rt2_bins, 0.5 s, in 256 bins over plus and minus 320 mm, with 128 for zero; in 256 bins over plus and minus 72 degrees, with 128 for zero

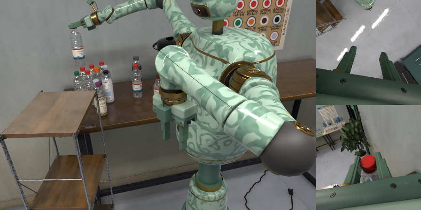R 526 -646 1567, 92 -29 -25, -30 -95 0, 29. L 254 290 1429, -1 1 -100, -47 88 1, 50. Base. Camera 421 835 1839, -20 -86 -47, -97 24 -3

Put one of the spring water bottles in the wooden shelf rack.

0 128 128 128 128 128 128 208 128 128 128 128 128 128 139 131 131 130
